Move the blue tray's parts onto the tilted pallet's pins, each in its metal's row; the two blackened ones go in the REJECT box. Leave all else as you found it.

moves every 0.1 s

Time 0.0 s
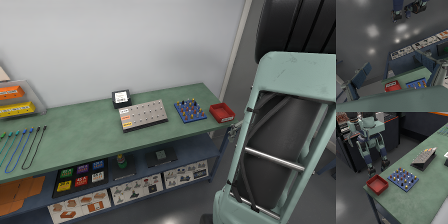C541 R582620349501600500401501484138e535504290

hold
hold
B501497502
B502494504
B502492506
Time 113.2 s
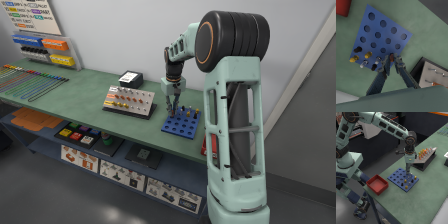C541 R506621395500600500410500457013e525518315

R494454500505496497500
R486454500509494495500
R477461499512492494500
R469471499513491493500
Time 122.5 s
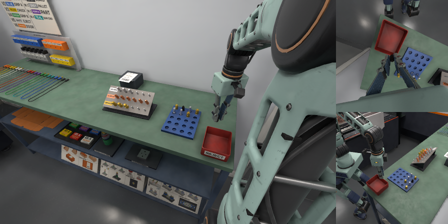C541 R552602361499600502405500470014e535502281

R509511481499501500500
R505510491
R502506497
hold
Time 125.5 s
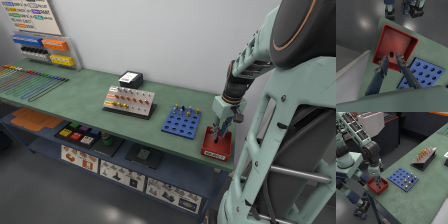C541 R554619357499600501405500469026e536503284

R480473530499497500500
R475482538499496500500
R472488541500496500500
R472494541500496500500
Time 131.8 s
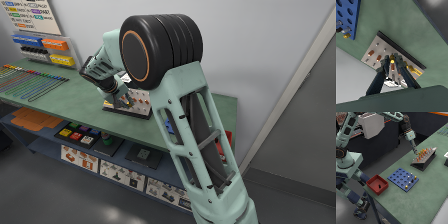C541 R452614396515586549423541452017e497518305

R502507505
R502507504
R502510505
R502512507
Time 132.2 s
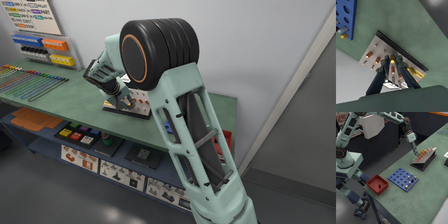C541 R453618399515586549423541451017e497519307

R502510506
R501507504
hold
hold
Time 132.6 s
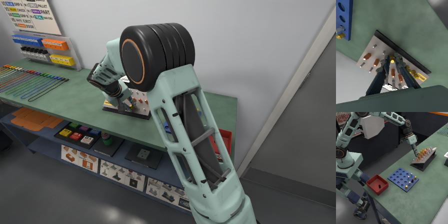C541 R453621401515586549423541452017e496521308

R500500500
hold
R500500500500500500510
hold
hold
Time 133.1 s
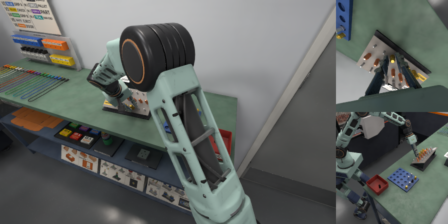C541 R453621401515586549423541452025e496521308

hold
hold
hold
R499494496
R498486491
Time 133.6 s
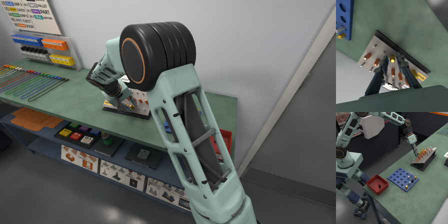C541 R453619399515586549423541452027e496521308

R498473485
R501465481499501500500
R518466483495503502500
R537473489492505504500
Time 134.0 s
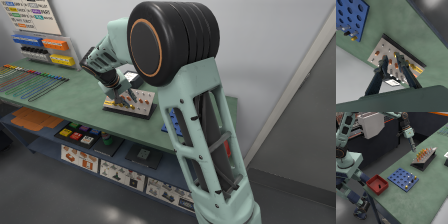C541 R458605393514588545420537452027e502514301

R550484498489506505500
R554493502487508506500
R556500507487508506500
R556504509487508506500
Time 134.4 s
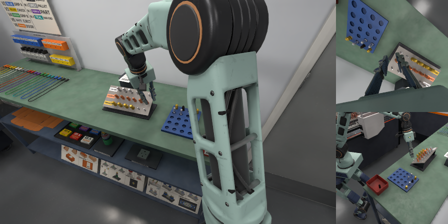C541 R481603394510596527413522456027e514510301

R554506509487508506500
R553508510488508506500
R553511509488508506500e525511523
R551514509488508506500
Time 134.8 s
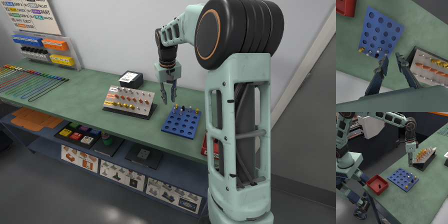C541 R504607398503600508407506464027e524514309

R544519508491506504500
R534522506494504502500
R522520503497502501500
R510516502
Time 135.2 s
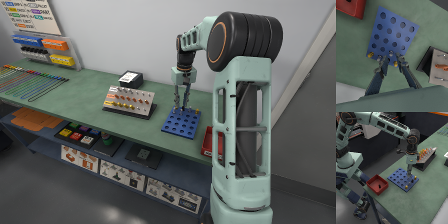C541 R517616400499600499405499469027e530519317

R502508500
hold
hold
R500500500
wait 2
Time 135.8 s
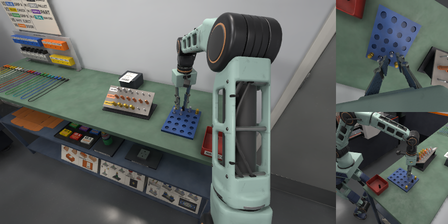C541 R517617400500600500405500469027e531520318

R501504501
R502509501
R502514500
R501516500
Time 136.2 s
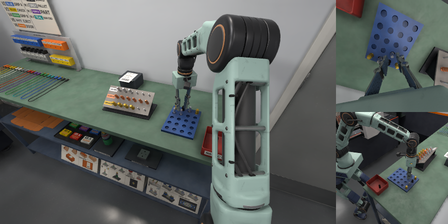C541 R518620400500600500405500469027e531521319

R500517500
R500515500
R500510500
R500507500
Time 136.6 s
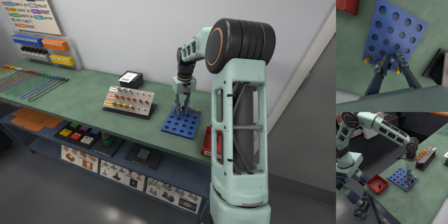C541 R518627400500600500405500469027e531522321

hold
hold
R500500500500501500472
hold
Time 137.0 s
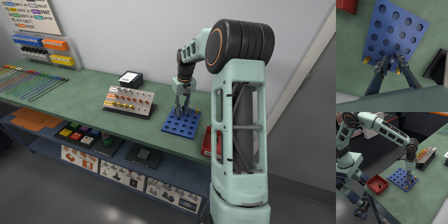C541 R518628401500600500405500469027e531522321

R500500500500500500500
hold
hold
hold
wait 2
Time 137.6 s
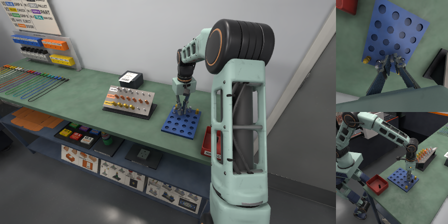C541 R518628401500600500405500469013e531522321

R500493500
R500483500
R499469500
R497458500
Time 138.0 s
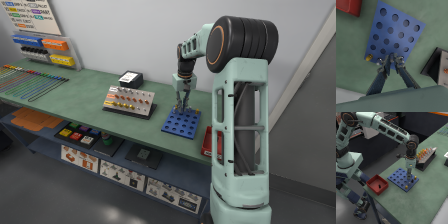C541 R518620400500600500405500469013e531520319

R488454502503498498500
R477455504506495497500
R464464505509493495500
R456475506512493494500
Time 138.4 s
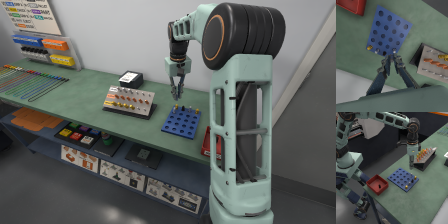C541 R509602402504600509407506464013e526515312

R449484507513492494500
R448489508513492494500
R448494508513492494500
R445496508513491494500
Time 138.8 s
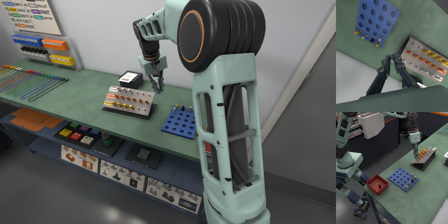C541 R486596405511595528413523456013e516514307

R445498508514491494500
R446500510513492494500
R452502510510494496500
R460504510507495498500
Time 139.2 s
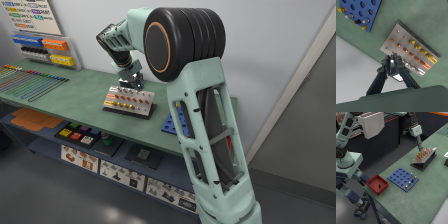C541 R463596409514588546421538452013e504517307

R474506508504497499500
R486507506
R495505504
hold
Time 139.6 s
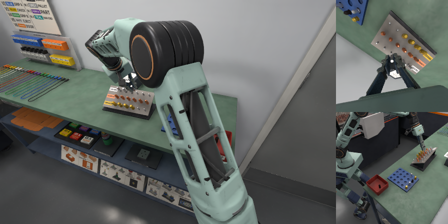C541 R455599412514586549423541451012e499520310

hold
hold
hold
R502504504
R504509507500501499500
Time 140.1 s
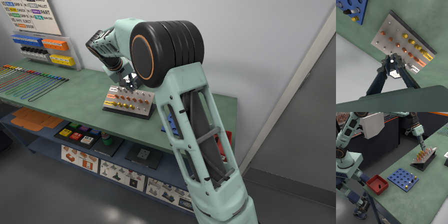C541 R456599412514586549423540451013e499521310

R504511507
R502509505
R501507504
R501508505
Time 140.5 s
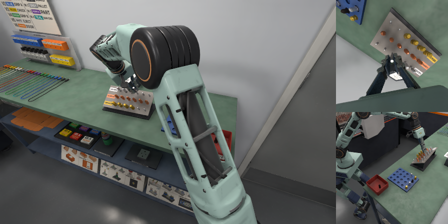C541 R457603415515586549423541452012e498523312

R501510506
R502512507
R502510506
R502507504
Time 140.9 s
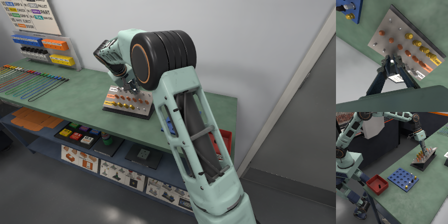C541 R457607417515586549423541452012e497525315

R501503502
hold
hold
hold
R500500500500500500514
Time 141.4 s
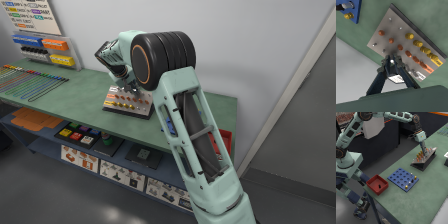C541 R458609418515586549423541452012e497525315

hold
hold
hold
hold
hold
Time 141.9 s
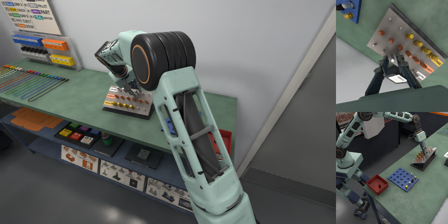C541 R458609418515586549423541452027e497525315

R499493496
R499486491
R504478485
R514476483
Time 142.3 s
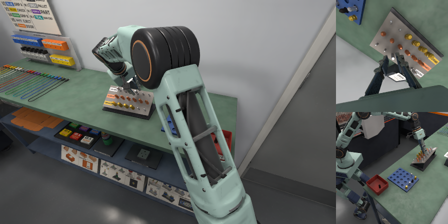C541 R458603414515586549423541452027e499522312

R532483485497501501500
R547494489493503503500
R554502492490504504500
R556504493489504504500
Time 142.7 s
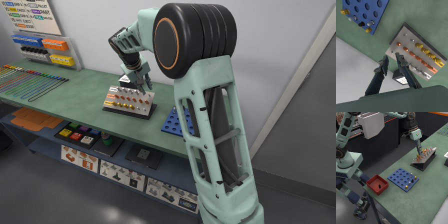C541 R476599409513590542420534451027e510514307

R554505493489504505500e531496504
R554507494488504505500
R554507494488504504500
R553506494489504504500
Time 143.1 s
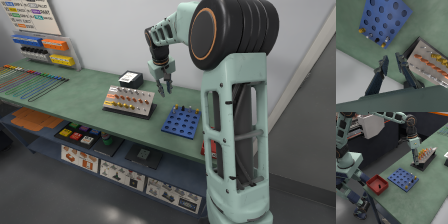C541 R500602406509596525415520452027e523513308

R553507494489504505500
R555510494488504505500
R553514495489504504500
R550517495490504504500
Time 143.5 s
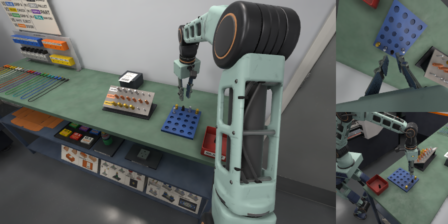C541 R521605404503599510412508454027e533516313

R543521495492503503500
R534524496495501501500
R519522498498501500500
R508516499
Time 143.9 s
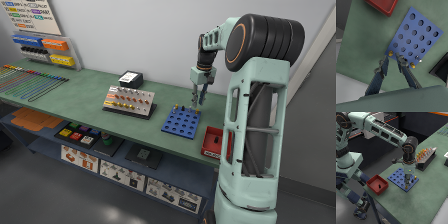C541 R538615402500600500410500456027e539521318

R502508500
R501502500
R500500500
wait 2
R502505500
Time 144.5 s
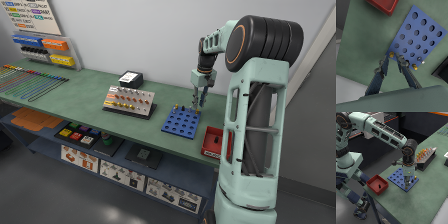C541 R539618402500600500410500457027e540521318

R503510500499499500500
R503515500
R501517500500500500500
R500516500
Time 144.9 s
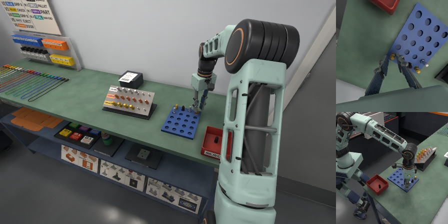C541 R540624402500600500410500457027e540523320

R500514500
R500510500
R500507500
hold
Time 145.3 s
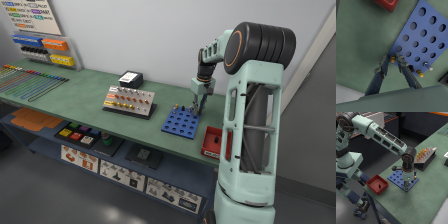C541 R540628402500600500410500457027e540524322

hold
R500500500500500500473
hold
hold
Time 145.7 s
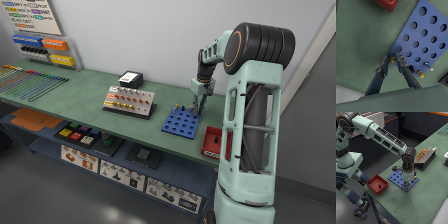C541 R540629402500600500410500457020e540524322

hold
hold
hold
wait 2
R500492500
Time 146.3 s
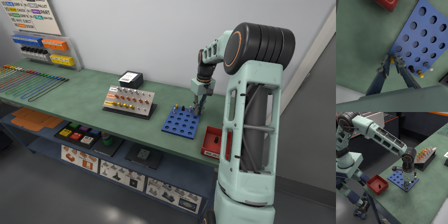C541 R540629402500600500410500457016e540524322

R500482500
R499468500
R497458499
R488453497502499499500
